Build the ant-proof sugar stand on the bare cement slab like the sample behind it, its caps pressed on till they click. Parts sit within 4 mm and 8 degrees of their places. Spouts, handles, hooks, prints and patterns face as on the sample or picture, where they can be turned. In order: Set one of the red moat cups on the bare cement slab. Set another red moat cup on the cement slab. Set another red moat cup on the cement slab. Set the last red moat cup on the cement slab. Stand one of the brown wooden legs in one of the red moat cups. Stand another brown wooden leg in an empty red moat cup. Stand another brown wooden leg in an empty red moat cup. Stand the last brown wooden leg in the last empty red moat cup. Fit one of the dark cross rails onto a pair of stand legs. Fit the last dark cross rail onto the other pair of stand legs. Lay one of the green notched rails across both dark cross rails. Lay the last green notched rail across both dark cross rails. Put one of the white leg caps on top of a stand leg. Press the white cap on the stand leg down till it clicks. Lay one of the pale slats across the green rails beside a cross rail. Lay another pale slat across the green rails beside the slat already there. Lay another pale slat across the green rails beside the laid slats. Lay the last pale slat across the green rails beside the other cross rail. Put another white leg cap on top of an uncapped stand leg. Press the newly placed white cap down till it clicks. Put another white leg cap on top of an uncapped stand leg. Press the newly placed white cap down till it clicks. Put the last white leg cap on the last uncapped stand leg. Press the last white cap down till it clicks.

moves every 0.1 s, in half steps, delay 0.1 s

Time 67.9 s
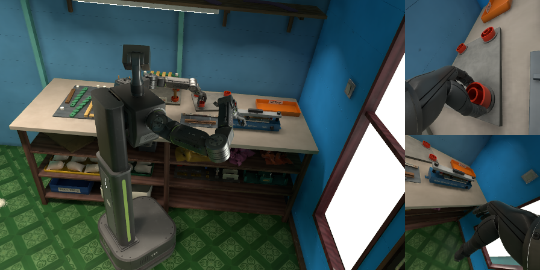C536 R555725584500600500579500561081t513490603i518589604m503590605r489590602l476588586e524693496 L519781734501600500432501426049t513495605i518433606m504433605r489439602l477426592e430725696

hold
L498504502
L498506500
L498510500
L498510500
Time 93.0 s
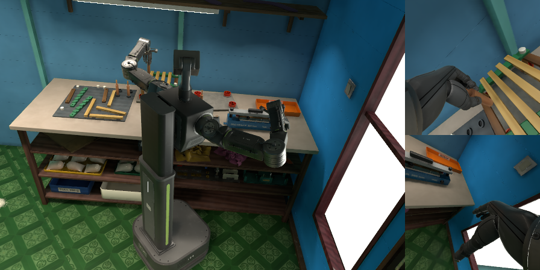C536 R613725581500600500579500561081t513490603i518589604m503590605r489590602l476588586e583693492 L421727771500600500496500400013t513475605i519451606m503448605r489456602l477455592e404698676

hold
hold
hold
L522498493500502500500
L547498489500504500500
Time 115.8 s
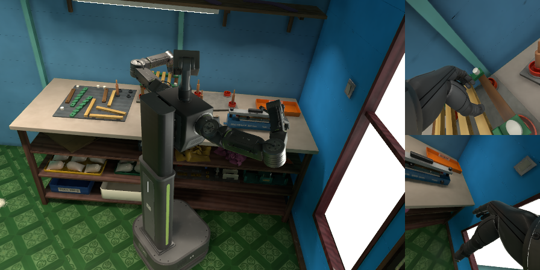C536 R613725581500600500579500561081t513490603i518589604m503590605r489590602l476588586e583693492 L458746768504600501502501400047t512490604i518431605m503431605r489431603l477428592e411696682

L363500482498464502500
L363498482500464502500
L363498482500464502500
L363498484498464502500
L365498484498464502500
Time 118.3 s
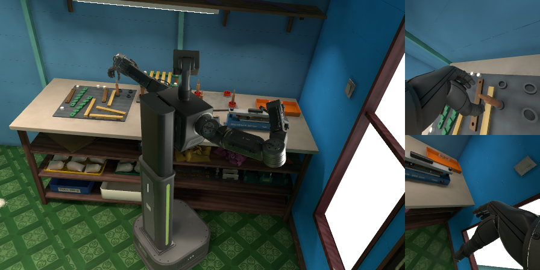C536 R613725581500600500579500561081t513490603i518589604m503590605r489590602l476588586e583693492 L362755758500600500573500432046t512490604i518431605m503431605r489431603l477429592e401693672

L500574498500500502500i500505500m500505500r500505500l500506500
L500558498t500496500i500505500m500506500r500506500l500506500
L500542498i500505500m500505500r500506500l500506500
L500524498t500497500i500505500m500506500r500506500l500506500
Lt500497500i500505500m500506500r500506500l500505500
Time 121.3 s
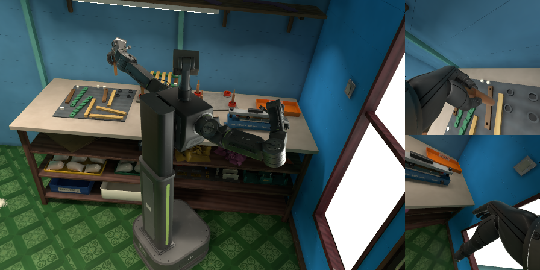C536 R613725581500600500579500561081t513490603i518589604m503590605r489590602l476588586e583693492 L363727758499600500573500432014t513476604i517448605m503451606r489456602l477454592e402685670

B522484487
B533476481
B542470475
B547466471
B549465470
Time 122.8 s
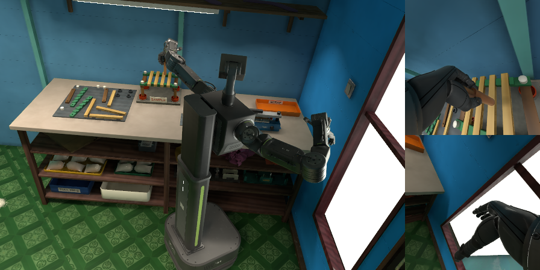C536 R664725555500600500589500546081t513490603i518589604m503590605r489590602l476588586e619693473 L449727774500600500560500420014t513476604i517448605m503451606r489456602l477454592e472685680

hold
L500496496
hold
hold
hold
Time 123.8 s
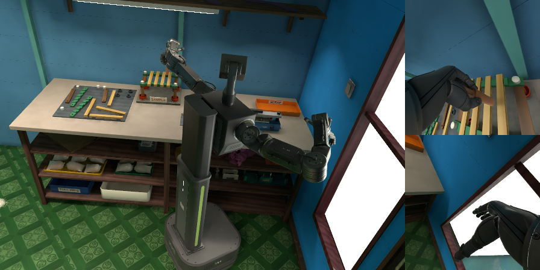C536 R665725555500600500589500546081t513490603i518589604m503590605r489590602l476588586e620693473 L454727775500600500557500418014t513476604i517448605m503451606r489456602l477454592e472684680

L611498505500528500500
L626498507500534498500
L636498508500538498500
L638500508500542498500
L640502507500544498500
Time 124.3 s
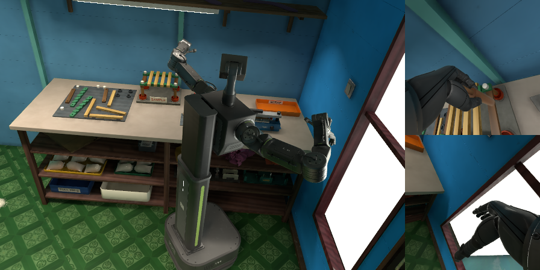C536 R665725555500600500589500546081t513490603i518589604m503590605r489590602l476588586e620693473 L479727776499600500537500407014t513476604i517448605m503451606r489456602l477454592e473682680

L640504508502544498500
L640506508502544498500
L638508508502544498500
L636516508500544498500
L632526508500544498500
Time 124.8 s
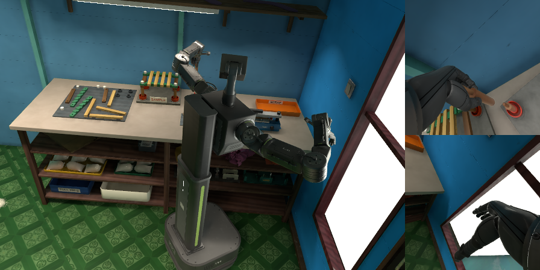C536 R665725555500600500589500546081t513490603i518589604m503590605r489590602l476588586e620693473 L509729779499600500506500400014t513476604i517448605m503451606r489456602l477454592e479687686

L630538507500542498500
L628548507500542498500t499489497
L626554507502540498500
L624558507502538498500
L624560507502536500500
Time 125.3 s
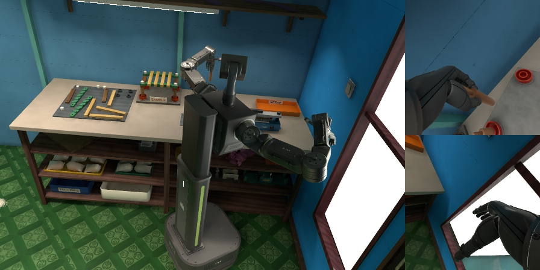C536 R665725555500600500589500546081t513490603i518589604m503590605r489590602l476588586e619693473 L540740781500600500472500404014t512476604i517448605m503451606r489456602l477454592e493705696

L624560505500534500500
L624558505500534500500
L617556504502530500500
L599550502502524500500
L575546501502518500500
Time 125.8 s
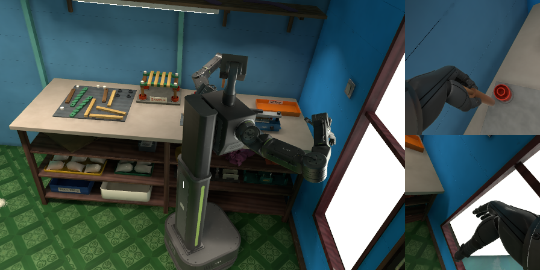C536 R665725555500600500589500546081t513490603i518589604m503590605r489590602l476588586e619693473 L565752783500600499451499413014t512476604i517448605m503451606r489456602l477454592e515719700

L546538501
L526532499502506500500
L510520499
hold
hold
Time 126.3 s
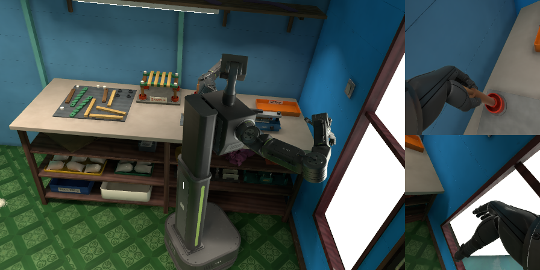C536 R665725555500600500589500546081t513490603i518589604m503590605r489590602l476588586e619693473 L571759783500600500446500416014t512476604i517448605m503451606r489456602l477454592e522721699

hold
Lt501489497
hold
L498498498500500498500
L496500500500502496500
L496500502502502496500
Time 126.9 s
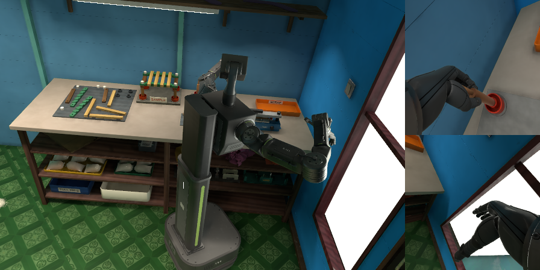C536 R665725555500600500589500546081t513490603i518589604m503590605r489590602l476588586e619693473 L571759783501600500446500416014t512476604i517448605m503451606r489456602l477454592e522721699

L498502500
L498506498
L500512498
L498512498
L500508498
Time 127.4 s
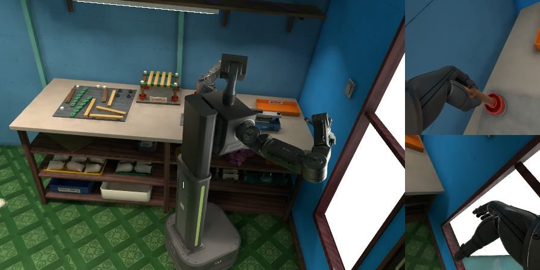C536 R665725555500600500589500546081t513490603i518589604m503590605r489590602l476588586e619693473 L571761784502600501446501416014t512476604i517448605m503451606r489456602l477454592e521722699

hold
hold
L498498496
hold
hold
L498508498
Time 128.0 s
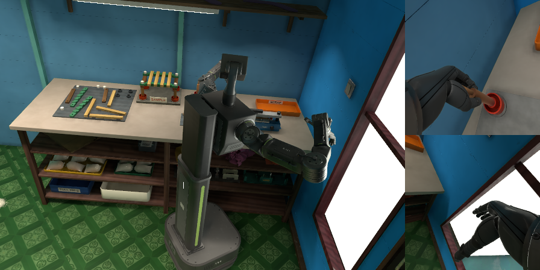C536 R665725555500600500589500546081t513490603i518589604m503590605r489590602l476588586e619693473 L571762784502600501446501416014t512476604i517448605m503451606r489456602l477454592e522722699

L500518498
L500524498
L500520498
L498516498
L498512496
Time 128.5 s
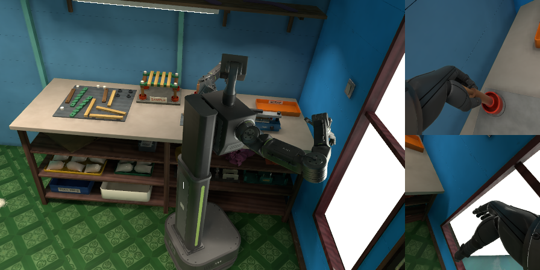C536 R665725555500600500589500546081t513490603i518589604m503590605r489590602l476588586e619693473 L571766784502600500446501416014t512476604i517448605m503451606r489456602l477454592e522724699

hold
L500502496t502489497m501504499
hold
L500498498
hold
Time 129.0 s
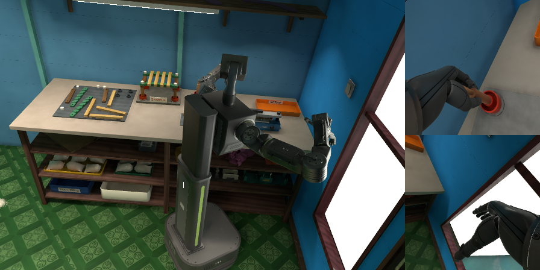C536 R665725555500600500589500546081t513490603i518589604m503590605r489590602l476588586e619693473 L571767784502600501446501416014t513476604i517448606m503451606r489456602l477454592e522724699

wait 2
Lt500494499i500504499m500502499
L498500498t499500500i500501500m500501500
Lt500501500i500499500m500499500r500499500l500499500
L500498498t500501500i500498500m500498500r500498500l500498500
L500492498t500502500i500497500m500497500r500497500l500497500
L498486496t500503500i500497500m500497500r500496500l500496500
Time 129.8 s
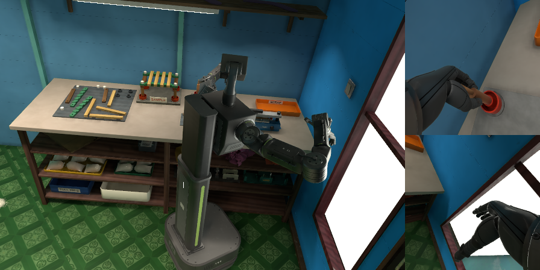C536 R665725555500600500589500546081t513490603i518589604m503590605r489590602l476588586e619693473 L571767784502600500446501416019t513478605i518446606m503449606r489455602l477452592e523724699

L498472496t500508500i500492500m500488500r500488500l500491500
L497462494t500512500i500488500m500487499r500479500l500482500
L497450492t500512500i500487500m500487499r500481500l500481500
L497442490t500506500m500491499
L494434485r500494500l501492500
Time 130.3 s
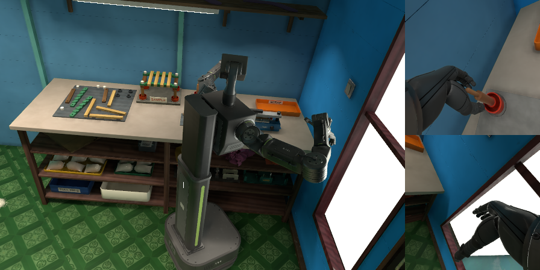C536 R665725555500600500589500546081t513490603i518589604m503590605r489590602l476588586e619693473 L571759783502600501446502416046t513491605i518432606m503433605r489433602l476432592e520722699

L493430479
L491434477
L491444477
L494462483
hold
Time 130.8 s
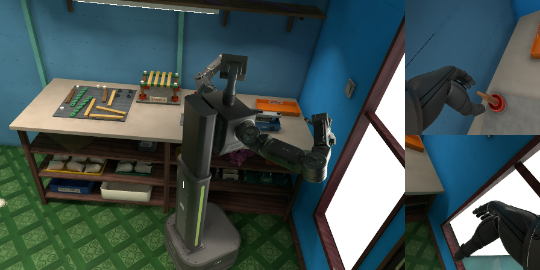C536 R665725555500600500589500546081t513490603i518589604m503590605r489590602l476588586e619693473 L570747779502600501446502416048t513491605i518431606m503431605r489431603l477428592e514718700

hold
hold
hold
B499501500
B496502500
B492504500
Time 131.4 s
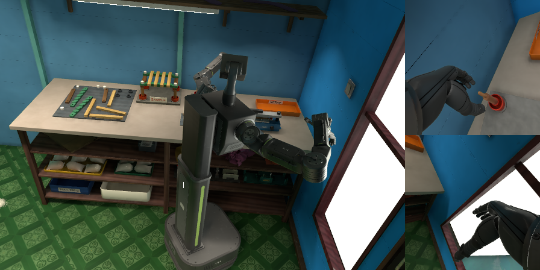C536 R665725555500600500589500546081t513490603i518589604m503590605r489590602l476588586e619693473 L569746779502600501446501416048t513491605i518431606m503431605r489431603l477428592e513718700

B487506500
B483509500
B479511500
B475513500
B471515500
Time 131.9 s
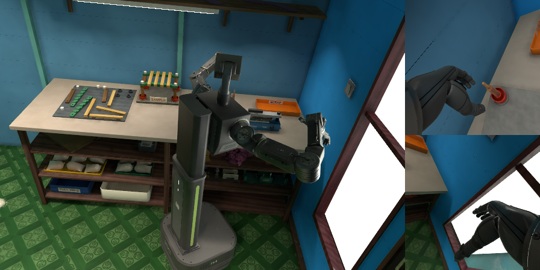C536 R655725555500600500589500546081t513490603i518589604m503590605r489590602l476588586e607693473 L560746779502600501446502416048t513491605i518431606m503431605r489431603l477428592e502718699

B467517500
B463519500
B459521500
B456523500
B453524500
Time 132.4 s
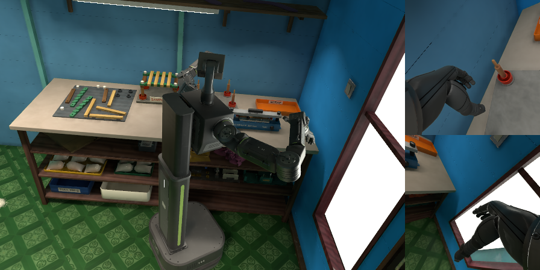C536 R636725555500600500589500546081t513490603i518589604m503590605r489590602l476588586e590693473 L540746779502600501446501416048t513491605i518431606m503431605r489431603l477428592e484718699

B450526500
B447527501
B445529501
B443530500
B440531500
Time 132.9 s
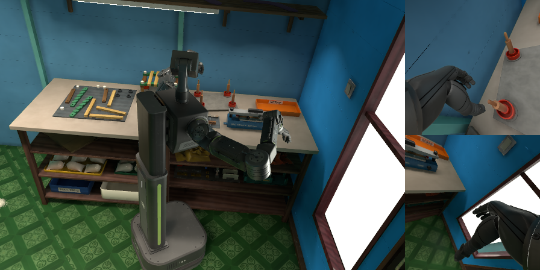C536 R601725555500600500589500546081t513490603i518589604m503590605r489590602l476588586e552693473 L505746779502600501446502416048t513491605i518431606m503431605r489431603l477428592e446718699

B438532500
B437533500
B436533500
B434533500
B433534500
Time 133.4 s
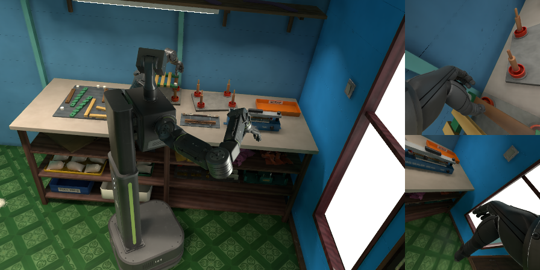C536 R566725555500600500589500546081t513490603i518589604m503590605r489590602l476588586e521693473 L471746779502600501446502416048t513491605i518431606m503431605r489431603l477428592e415718699

B433535500
B434535501
B434534500
B434534500
B434534500
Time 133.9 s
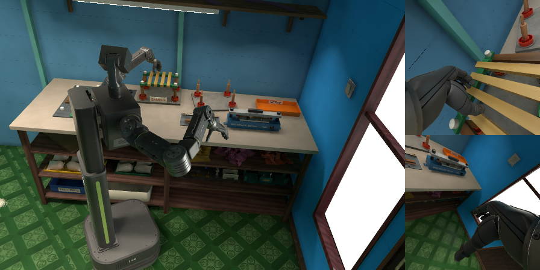C536 R522725555500600500589500546081t513490603i518589604m503590605r489590602l476588586e472693472 L426746779502600500446501416048t513491605i518431606m503431605r489431603l477428592e366718699

B435534500
B436533500
B438532500
B440531501
B442530500
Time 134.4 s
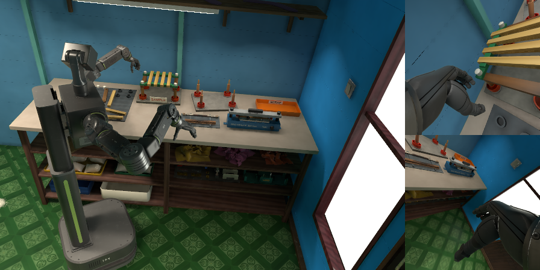C536 R482725554500600500589500546081t513490603i518589604m503590605r489590602l476588586e434693472 L386746778502600501446502416048t513491605i518431606m503431605r489431603l477428592e328718698

B444529500
B447527500
B449526501
B452525500
B456523500
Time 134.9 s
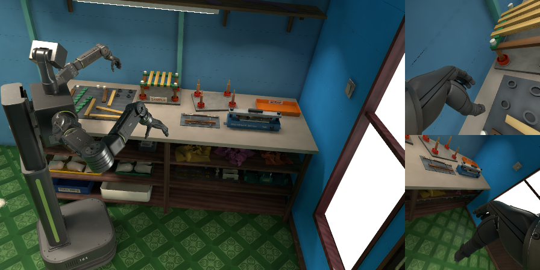C536 R452725554500600500589500547081t513490603i518589604m503590605r489590602l476588586e407693472 L356746778502600501446502416048t513491605i518431606m503431605r489431603l477428592e301718698

B459521500
B462519500
B466518500
B470516500
B474513500
